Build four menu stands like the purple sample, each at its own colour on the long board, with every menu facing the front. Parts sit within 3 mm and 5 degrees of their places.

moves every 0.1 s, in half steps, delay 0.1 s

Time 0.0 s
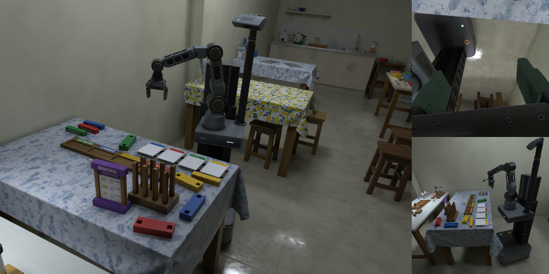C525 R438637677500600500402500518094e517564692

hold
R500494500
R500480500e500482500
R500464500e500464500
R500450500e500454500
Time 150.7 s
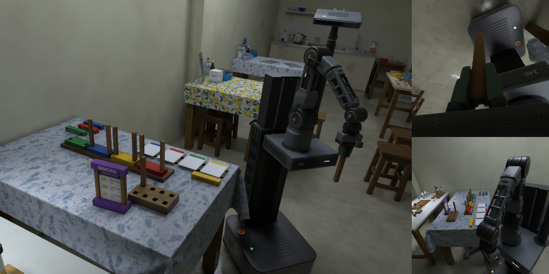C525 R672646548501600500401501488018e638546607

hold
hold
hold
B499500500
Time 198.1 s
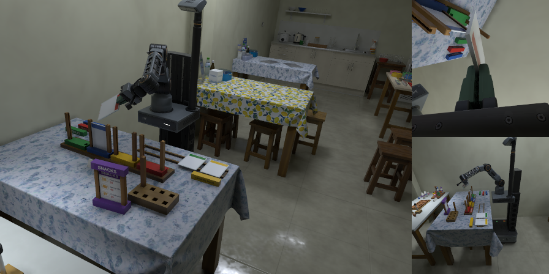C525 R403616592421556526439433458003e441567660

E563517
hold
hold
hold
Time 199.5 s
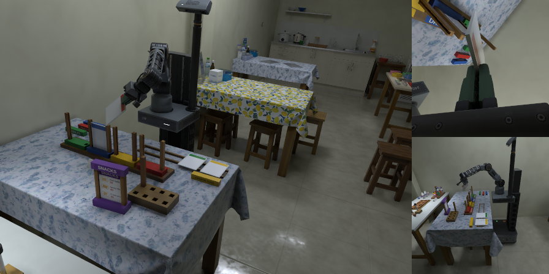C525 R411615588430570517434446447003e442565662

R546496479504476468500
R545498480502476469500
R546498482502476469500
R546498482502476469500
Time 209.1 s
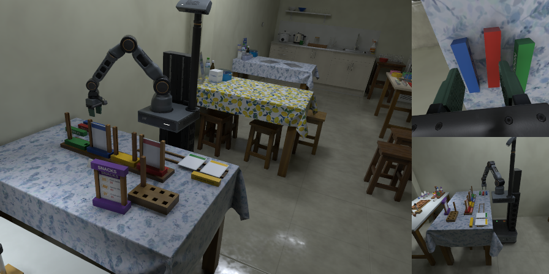C525 R335678695501600499461499408050e390565705

R435538567
R452532550
R471526528
R485514511
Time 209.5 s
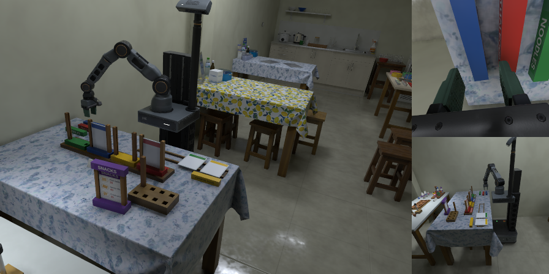C525 R322686709500600499462500407050e380575711

hold
R499500498
hold
R502504499
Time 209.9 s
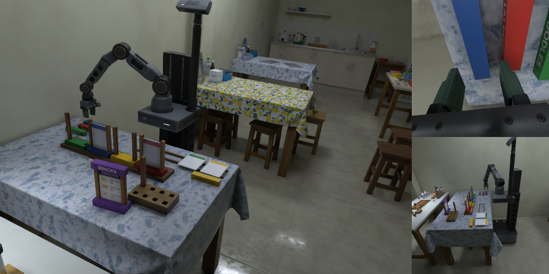C525 R320687710500600500462500407050e378576712

R504518502
R507538503
R505556504
R504564502501500502500
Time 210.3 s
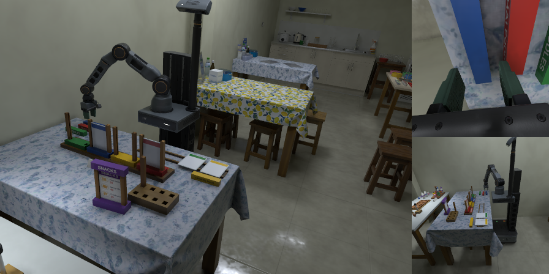C525 R321693711500600500462500407050e376580712

R503556500
R502540499500500500460
R500524500500500500460
R500512500500500500460
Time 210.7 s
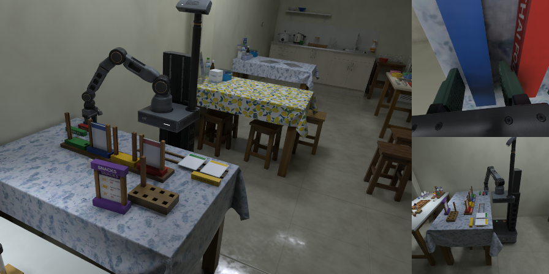C525 R322703711500600500462500407050e372585712

R500504500
R500500500500500500460
R500500500500500500464
hold
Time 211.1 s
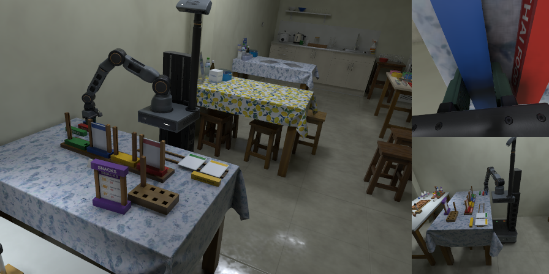C525 R321704711500600500462500407032e372586712

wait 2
R500484500
R500464500
R500436497
R503418493500502500500
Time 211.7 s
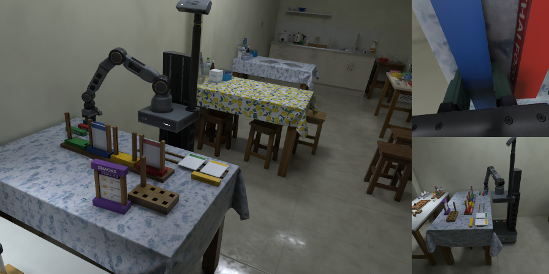C525 R321701711500600500462500407032e373584712

R504400482
R509396471
R514400458
R518404447
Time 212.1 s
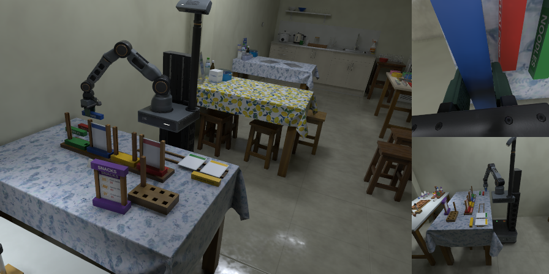C525 R323682708499600500461500408032e382572710

R522414435502502499500
R526422424
R528434416
R530442409
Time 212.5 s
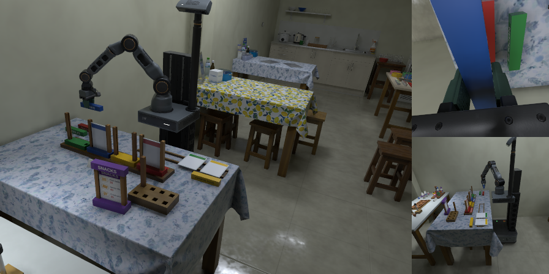C525 R327663694499600501461501408032e394562705

R532450405499502498500
R533456402
R534464401
R535470398
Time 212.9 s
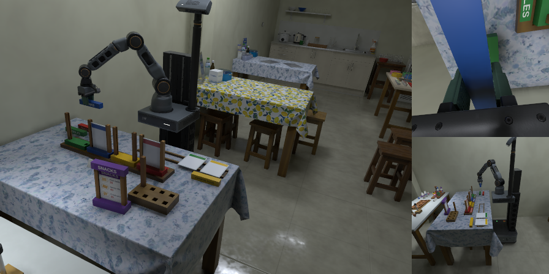C525 R334652675500600501460501408032e401558699

R536474397498502501500
R534476397
R535478398
R537480394
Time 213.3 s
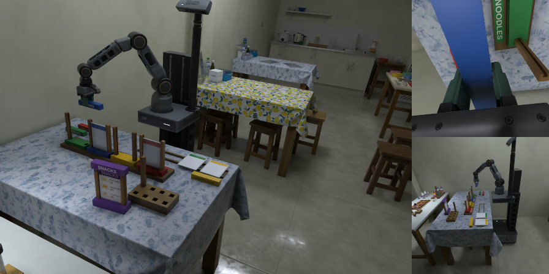C525 R342646653499600501459500409032e406557692

R537484394
R536486393500502500500
R536490393
R536494397
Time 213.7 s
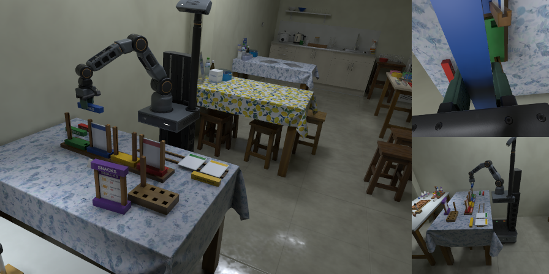C525 R350643631499600501459500409032e407560683

R533504407
R527514421
R518522450499502498500
R508522474
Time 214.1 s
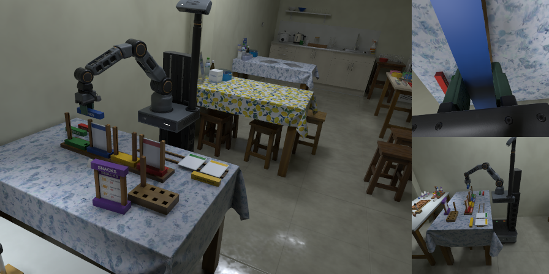C525 R357643612500600501458501409032e407566673

R503514493
hold
R500500500
hold
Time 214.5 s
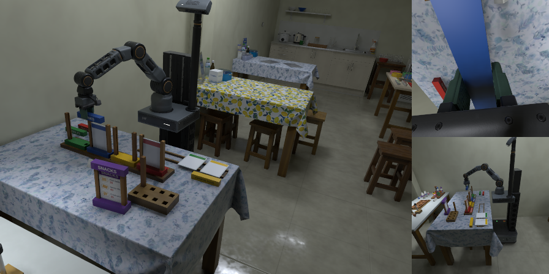C525 R358646608500600500458500409032e406568670

R501500502
R513502511
R524504522
R530506528
R530510528
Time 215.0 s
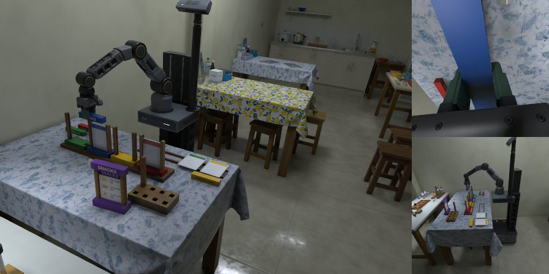C525 R360647610500600500457500409032e408566672

R524514520
R514516512
R506516505500500500500
R500516500
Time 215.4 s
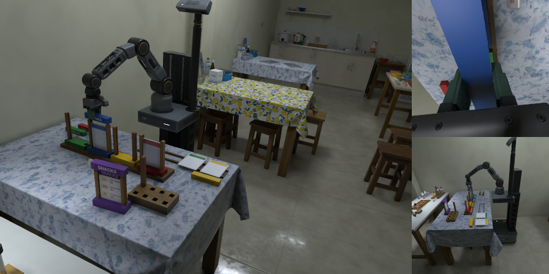C525 R365650615500600500457500410032e411563675

R500516500
R500518500
R500520500
R500518500
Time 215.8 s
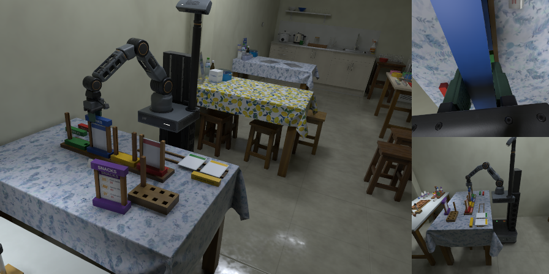C525 R365654615500600500457500410032e410564673

R500510500
R500504500
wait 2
R500502500500500500512
R500500500
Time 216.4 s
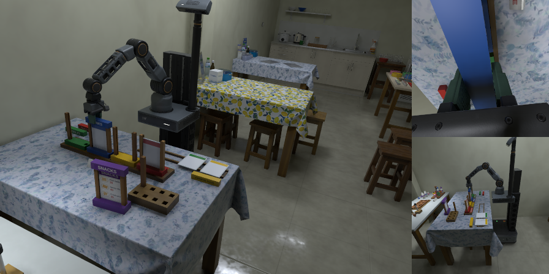C525 R365656615500600500457500410032e409564673

hold
hold
hold
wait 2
R500484500
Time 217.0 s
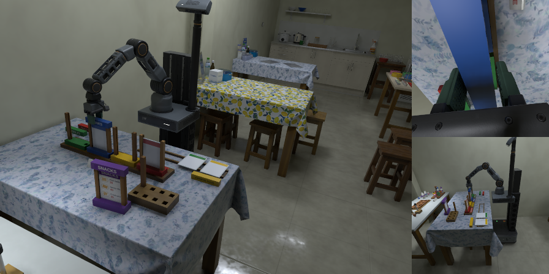C525 R365656615500600500457500410044e409564673

R498464501500500500506
R498442504
R494432509
R484442526
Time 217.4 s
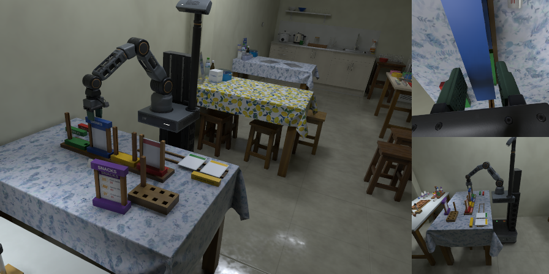C525 R365649615500600500457500410047e411562675

R471460546
R459488569500502500500
R449510586
R445530594
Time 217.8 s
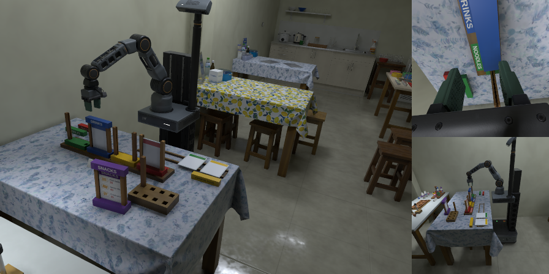C525 R360640624500600500457500410050e412559682

R444540593
R445550592
R447554590502502499500
R449556589
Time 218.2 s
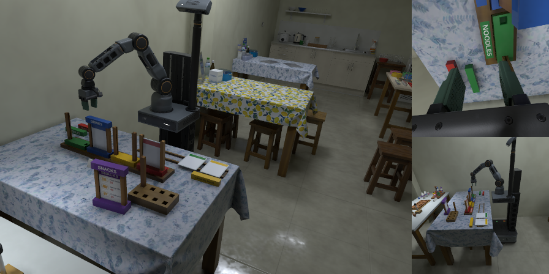C525 R348648643500600500457500410050e407558688

R449556586
R451558585
R449560586500502503500
R448562585
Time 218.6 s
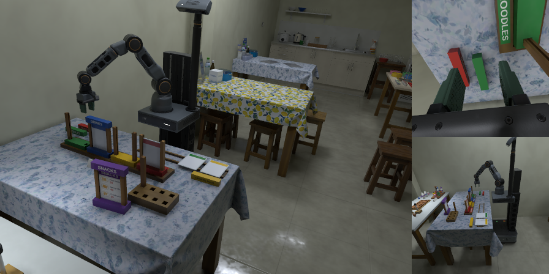C525 R337660662501600500456500410050e398562692

R448562585500502500500
R449562584
R451564582
R455564577
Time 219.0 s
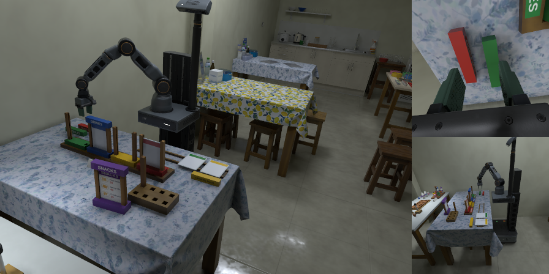C525 R326673679501600499455500411050e387569698

R459562567
R471550546
R484534526501502502500
R495516511
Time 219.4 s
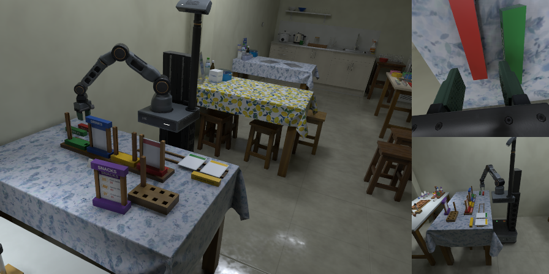C525 R318686693501600500455500411050e378578703

hold
R499500498
hold
R500502500
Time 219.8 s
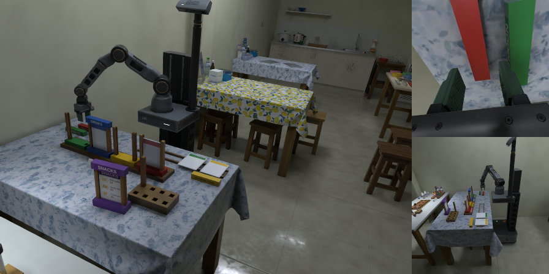C525 R317688695500600500454500411050e377579704

R504518502
R505536504
R505554504
R504562502
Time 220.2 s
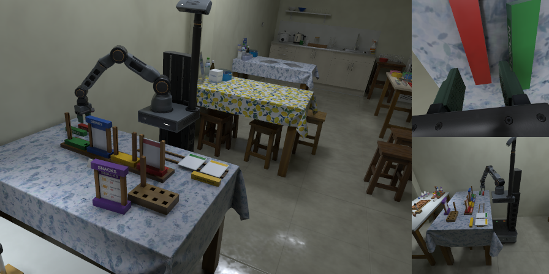C525 R318692695500600500454500411050e375581704

R503554500
R500540500500500500460
R500522500498498501460
R500512500500500500460
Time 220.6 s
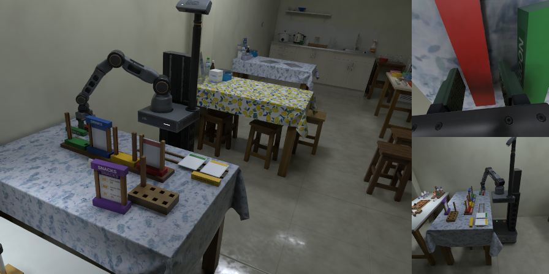C525 R318702695500600500454500411050e371588703

R500504500500500500500
hold
R500500500500500500460
R500498500500500500465
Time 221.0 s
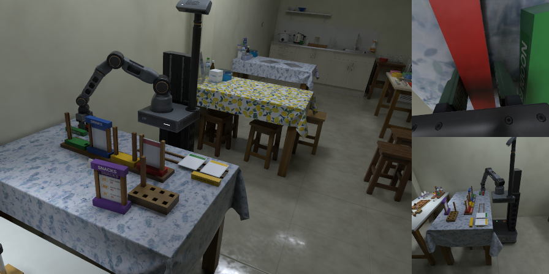C525 R318704695500600500454500411035e371589703

hold
hold
hold
R500484500
R502464499
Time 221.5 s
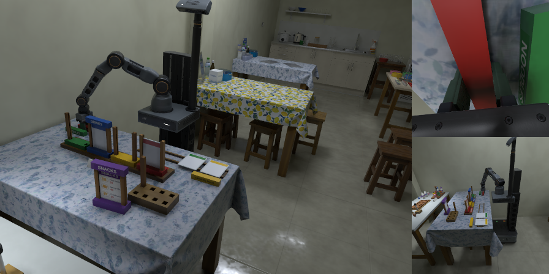C525 R318704695500600500454500411032e371589703

R511442492
R525430484
R546426469
R567430456
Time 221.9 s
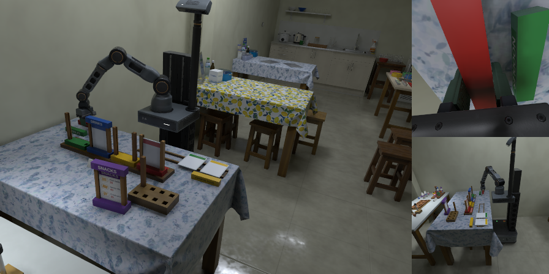C525 R320694694500600500454500411032e376581703

R583436444
R588444441
R590450440500498500500
R591456439
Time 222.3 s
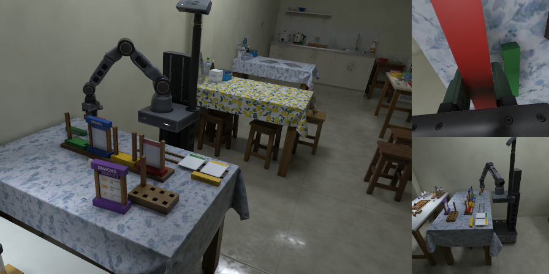C525 R336680683499600500454500411032e389567699

R594460439
R593460437
R592460436
R592460433
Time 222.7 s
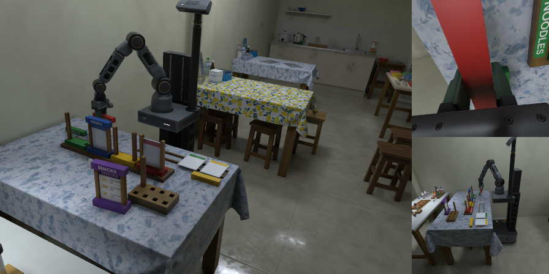C525 R355671671499600500455499411032e405557695

R590462430
R588462427499498498500
R584462424
R582462423
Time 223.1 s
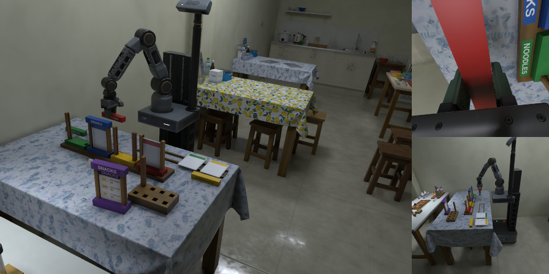C525 R374663657499600500455499410032e418552694

R579462418
R577462415
R574460412
R573460410
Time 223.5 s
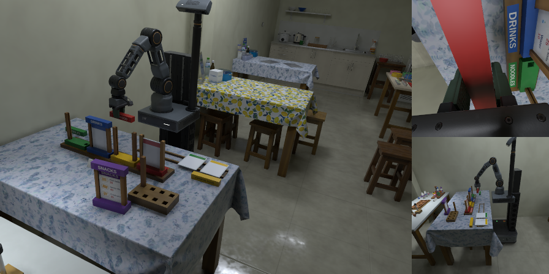C525 R391655640499600500456500410032e427550693

R567462409
R567462405500498500500
R564462404
R560462402
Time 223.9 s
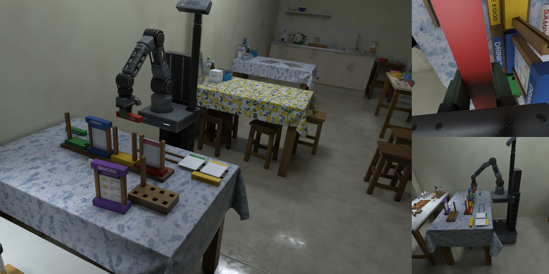C525 R405647622499600500456500410032e430551688

R557466402
R558468399
R558472399
R558476399
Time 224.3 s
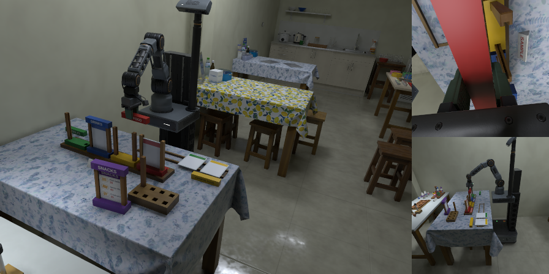C525 R418640602499600500457500410032e433555677

R558488399499498498500
R557502404
R545524423
R532540442
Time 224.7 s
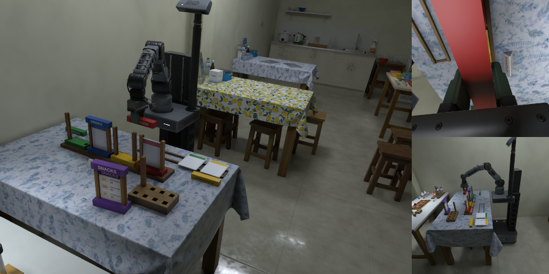C525 R430637581500600500457500410032e436565662

R516542468
R507536485
R502522496
hold
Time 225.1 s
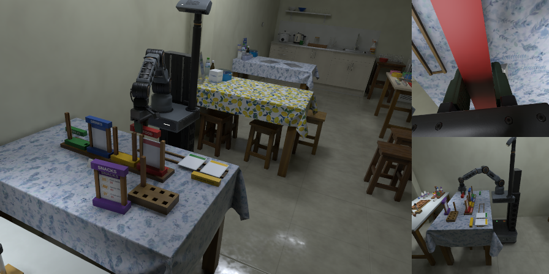C525 R435645573500600500457500409032e438573654

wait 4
R498498501
hold
hold
hold
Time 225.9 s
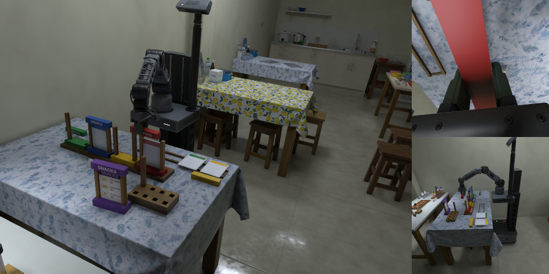C525 R435645573500600500457500410032e438573654

R510504510
R522510521
R530512528
R530512528
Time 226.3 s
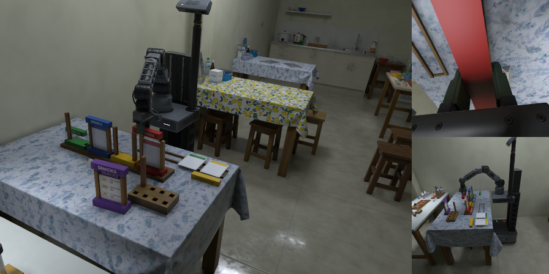C525 R438647576500600500457500410032e439571656

R522514521
R513514511
R505516504499500498500
R501518502
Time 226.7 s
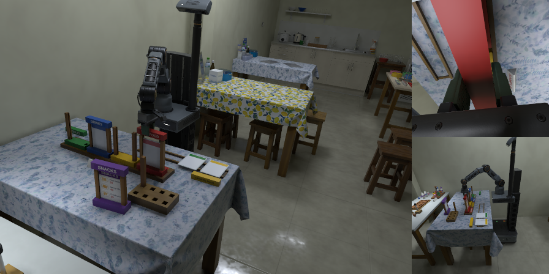C525 R442650579500600500457500410032e440569657

R501518502
R500518500
R500518500
R500518500
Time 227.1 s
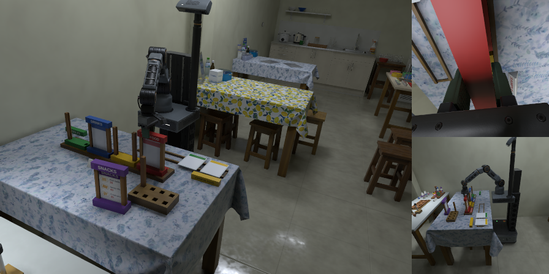C525 R442654579501600499457500410032e440570657

hold
R500504500
hold
hold
R500502500500500500512
R500500500
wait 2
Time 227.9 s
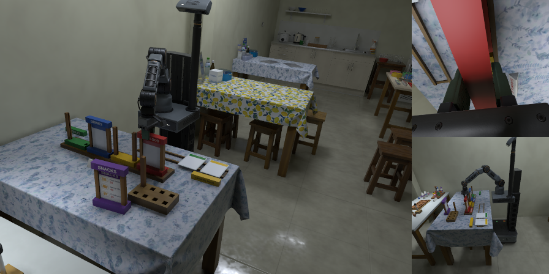C525 R442655579501600499457499410032e440571656

hold
hold
hold
hold
R500482500
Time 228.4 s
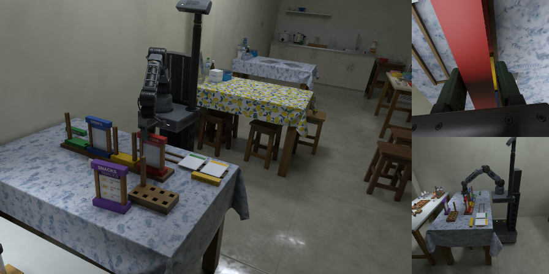C525 R442656579501600499457500410044e440571656

R500466500500500500517
R503450500497500502500
R510448503492500503500
R533456511487500507500
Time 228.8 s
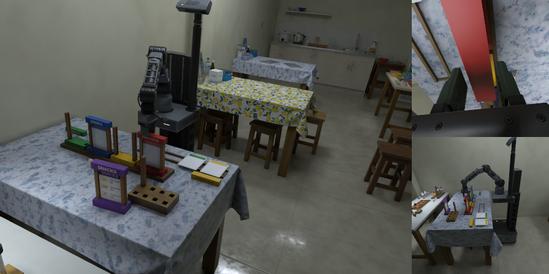C525 R442650579500600498457499410044e441569658

R557474520480500510500
R583496529475500513500
R596512534469500515500
R605522535467500516500
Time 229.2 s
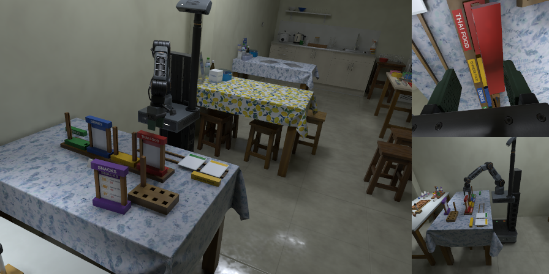C525 R452644583494599485458484411061e446562667

R603526536467500516500
R600532536468500513500
R603536536466500515500
R600536536466502515500
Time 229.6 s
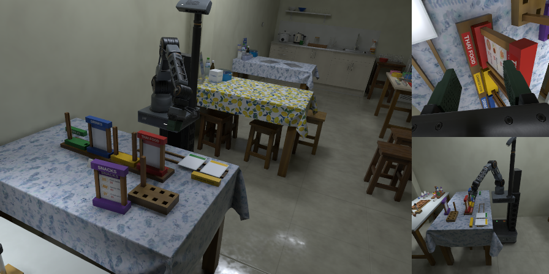C525 R474649590482591463461459418061e456558675

R599536534466502515500
R599540534466500515500
R599540534467500516500
R596542534466500515500
